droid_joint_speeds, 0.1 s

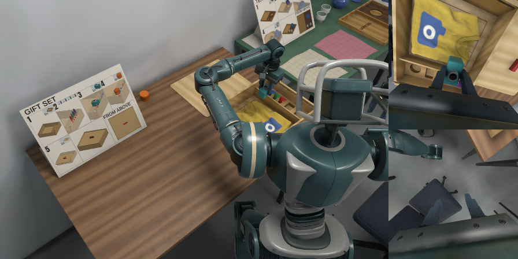R joints 137 78 -118 131 -72 98 -54, 311 -311 177, 1 -1 -100, 96 27 0, 55. L joints 98 28 -87 91 97 -96 22, 479 96 152, 0 0 -100, 68 74 0, 33. Torso joints 289. Base. Camera -618 383 1172, 64 1 -76, 2 -100 1

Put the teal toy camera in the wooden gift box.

[0.00, 0.01, 0.00, 0.01, 0.00, 0.00, 0.00, 0.50, -0.02, -0.51, 0.03, -0.30, -0.07, 0.01, -0.05, 0.75, 0.000, 0.000, 0.000, 0.00]
